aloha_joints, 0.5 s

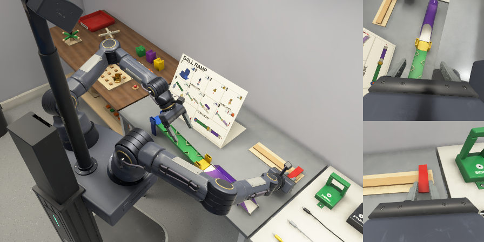R joints 88 71 55 75 10 1 87, 505 -651 827, 81 -19 -55, -23 -97 0, 27. L joints 3 80 66 105 93 -49 8, 342 -201 967, -3 -58 -81, -100 5 1, 90. Torso joints 577. Base. Camera -453 -795 2015, 57 43 -70, 60 -80 -1
[0.054, 1.394, 1.159, 1.839, 1.624, -0.852, 0.132, 0.82, 1.541, 1.242, 0.968, 1.317, 0.178, 0.025, 1.524, 0.25, 0.577, 0.000, 0.000, 0.000]

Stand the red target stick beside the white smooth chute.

[0.178, 1.340, 1.165, 1.857, 1.673, -0.864, 0.074, 0.48, 1.554, 1.068, 0.888, 1.398, 0.212, 0.083, 1.550, 0.00, 0.577, 0.000, 0.000, 0.000]
